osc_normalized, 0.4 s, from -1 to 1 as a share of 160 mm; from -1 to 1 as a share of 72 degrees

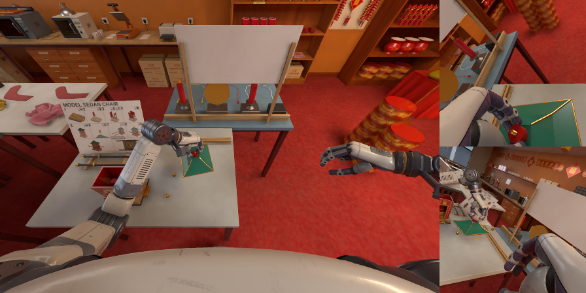R 370 -351 1118, 11 47 -88, 64 64 42, 23, tips 14 28 125, 24 66 126, 6 66 125, -10 40 66, -21 39 59. L 514 112 997, 1 -1 -100, -67 74 -1, 19, tips 14 -29 124, 24 -63 126, 6 -62 125, -10 -42 56, -22 -42 51. Base. Head 0 51. Camera 126 0 1526, 63 0 -78, 0 -100 0

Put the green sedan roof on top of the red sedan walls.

[0.000, 0.000, 0.000, 0.000, 0.000, 0.000, 0.50, 0.000, 0.000, 0.000, 0.000, 0.000, 0.000, 0.000, 0.000, 0.000, 0.000, 0.000, 0.000, 0.000, 0.000, 0.000, -0.162, 0.544, 0.314, 0.001, 0.002, 0.289, 0.90, 0.000, 0.000, 0.000, 0.000, 0.000, 0.000, 0.000, 0.000, 0.000, 0.000, 0.000, 0.000, 0.000, 0.000, 0.000, 0.000, 0.000, 0.000, 0.000, 0.000]
